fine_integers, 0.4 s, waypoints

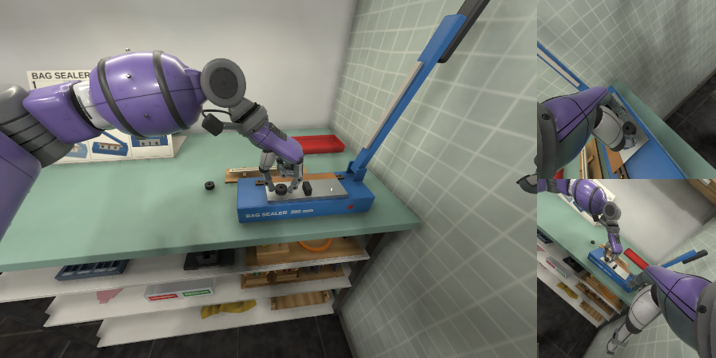R 338 -152 261, 0 0 -100, 80 60 -1, 96, tips 15 -12 123, 21 106 124, 4 106 125, -13 107 122. L 505 118 86, 0 1 -100, -28 96 1, 14, tips 15 -27 124, 16 -67 126, 6 -44 74, -10 -40 66. Base. Head 22 37. Camera 214 32 338, 74 30 -61, 37 -93 0
33806,-15161,26081,-14059,-28091,87,9600,1498,-1205,12306,2109,10565,12424,397,10633,12532,-1252,10669,12163,50452,11842,8645,4499,-31071,-124,1358,1532,-2670,12423,1564,-6682,12560,582,-4375,7400,-1035,-3994,6565,0,0,0,3805,6510

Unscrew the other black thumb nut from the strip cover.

33809,-15172,26100,-14055,-28090,91,9600,1492,-1200,12307,2113,10562,12425,393,10631,12533,-1256,10666,12164,50452,11758,8647,4240,-31105,-97,0,1579,-3399,12255,1661,-5811,12383,581,-4382,7209,-1036,-3995,6468,4,3,2,3799,6508
